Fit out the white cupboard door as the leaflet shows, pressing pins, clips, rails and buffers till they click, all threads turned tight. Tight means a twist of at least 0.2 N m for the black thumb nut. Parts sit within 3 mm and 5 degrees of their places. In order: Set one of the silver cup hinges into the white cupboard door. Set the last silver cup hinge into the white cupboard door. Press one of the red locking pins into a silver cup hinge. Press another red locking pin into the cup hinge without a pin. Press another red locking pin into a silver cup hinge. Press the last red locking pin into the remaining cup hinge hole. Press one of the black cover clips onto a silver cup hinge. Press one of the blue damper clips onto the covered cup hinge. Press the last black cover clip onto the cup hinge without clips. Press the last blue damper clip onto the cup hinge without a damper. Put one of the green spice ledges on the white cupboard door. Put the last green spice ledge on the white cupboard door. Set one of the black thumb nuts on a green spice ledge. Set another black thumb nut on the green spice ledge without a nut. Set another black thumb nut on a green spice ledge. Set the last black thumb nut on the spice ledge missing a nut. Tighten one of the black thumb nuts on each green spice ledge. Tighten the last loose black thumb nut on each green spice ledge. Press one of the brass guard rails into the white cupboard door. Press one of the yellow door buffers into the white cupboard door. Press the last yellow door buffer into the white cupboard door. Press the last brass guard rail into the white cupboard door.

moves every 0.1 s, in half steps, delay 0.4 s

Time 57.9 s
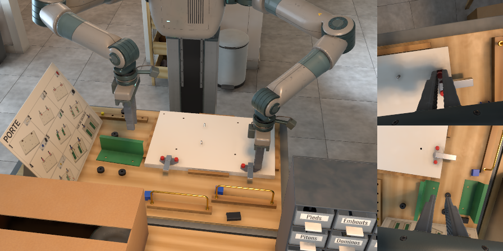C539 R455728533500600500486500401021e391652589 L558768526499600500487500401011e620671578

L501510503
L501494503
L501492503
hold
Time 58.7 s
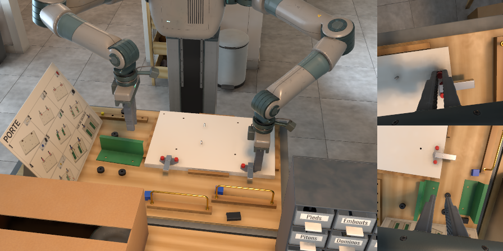C539 R455728533500600500486500401021e391652589 L558769526499600500487500401011e620672578

L499490502498500499510
hold
hold
hold
L499490502
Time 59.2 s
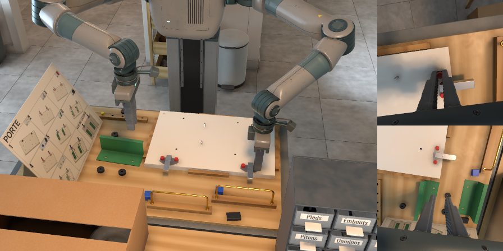C539 R455728533500600500486500401021e391652589 L558768526499600500487500401021e620672579

L499468502
L499436502
L499406502e503454503
L499380504e504440506
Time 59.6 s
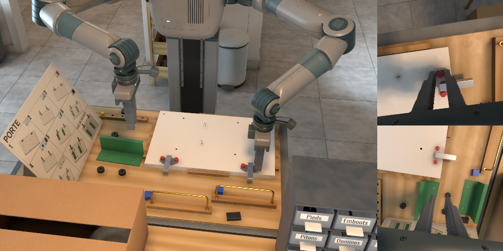C539 R455728533500600500486500401021e391652589 L558768526499600500487500401021e620672579

L497360503
L499362504
L499382504501500498500
L499418502
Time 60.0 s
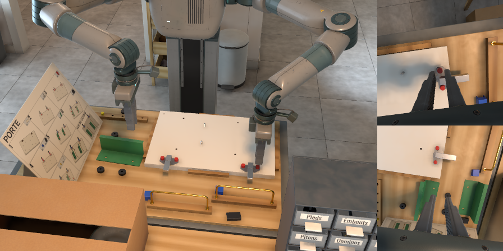C539 R455728533500600500486500401021e391652589 L558755526499600499487499401021e622665580

hold
hold
L499494504
hold
